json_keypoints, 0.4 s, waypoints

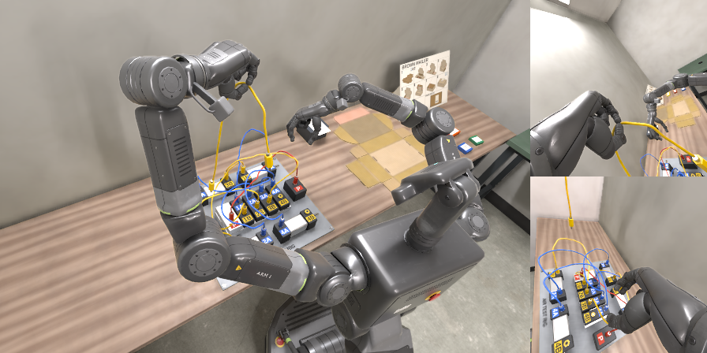R 482 65 1150, -25 19 -95, 58 81 0, 45, tips 15 17 124, 24 76 125, 6 77 125, -10 40 66, -21 39 59. L 332 332 1500, 31 -51 -80, -41 69 -60, 0, tips 18 -38 107, 19 -52 108, 6 -45 63, -10 -43 56, -22 -42 51. Base. Camera -169 534 1863, 57 -31 -76, -37 -92 10
{"right": {"points": [511.9, 42.6, 1264.1, 462.7, 38.5, 1150.0, 500.6, 91.3, 1150.3], "thumb": [14.7, 16.8, 124.0], "index": [23.8, 76.4, 125.2], "middle": [6.1, 77.1, 125.4], "ring": [-9.7, 40.3, 65.9], "little": [-21.2, 38.7, 59.3]}, "left": {"points": [294.7, 393.3, 1596.5, 327.8, 339.1, 1494.2, 335.9, 325.3, 1506.1], "thumb": [17.6, -37.9, 107.0], "index": [19.0, -52.5, 108.2], "middle": [6.3, -44.8, 62.6], "ring": [-9.7, -43.1, 55.7], "little": [-22.0, -41.9, 51.0]}, "base": [0.0, 0.0, 0.000]}

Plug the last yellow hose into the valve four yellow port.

{"right": {"points": [507.6, 103.0, 1257.8, 458.6, 104.4, 1143.5, 502.6, 152.4, 1143.8], "thumb": [14.8, 16.7, 124.0], "index": [23.7, 76.5, 125.2], "middle": [6.0, 77.2, 125.4], "ring": [-10.4, 40.1, 65.9], "little": [-20.9, 38.7, 59.4]}, "left": {"points": [324.4, 334.5, 1602.7, 346.2, 276.5, 1499.5, 351.8, 261.1, 1511.3], "thumb": [18.5, -46.1, 102.3], "index": [20.6, -44.6, 103.4], "middle": [6.3, -44.3, 63.0], "ring": [-9.8, -42.6, 55.8], "little": [-21.4, -41.0, 51.7]}, "base": [0.0, -0.1, 0.000]}
